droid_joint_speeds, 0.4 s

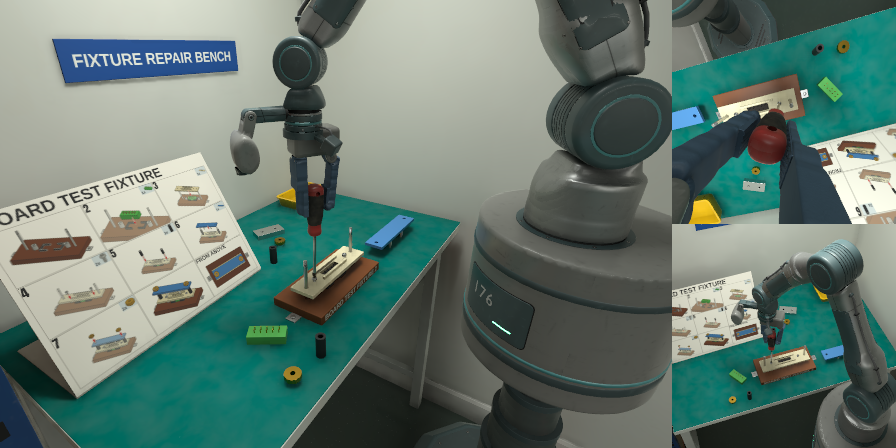R joints 28 24 120 -1 36 55, 437 -214 211, 0 -1 -100, 99 13 0, 31. Torso joints 258. Base. Camera 589 408 483, -29 -85 -43, -95 32 0

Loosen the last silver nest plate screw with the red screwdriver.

[-0.01, -0.05, 0.08, 0.02, -0.04, -2.02, 0.76, 0.000, 0.000, 0.000, 0.000]
